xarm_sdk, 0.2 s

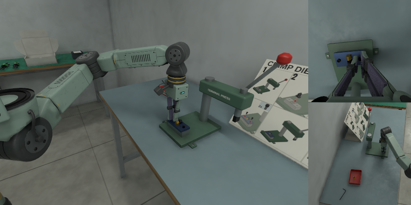R 673 -174 66, 0 0 -100, 42 91 0, 6. Base. Camera 211 -467 416, 67 58 -47, 65 -76 -1
arm.set_servo_cartesian([672.7, -173.7, 66.3, -179.9, 0.1, 155.5])
arm.set_gripper_position(44)
base.move(0.0, 0.0, 0.0)

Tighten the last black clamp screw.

arm.set_servo_cartesian([672.0, -173.4, 66.3, -180.0, 0.1, 128.9])
arm.set_gripper_position(29)
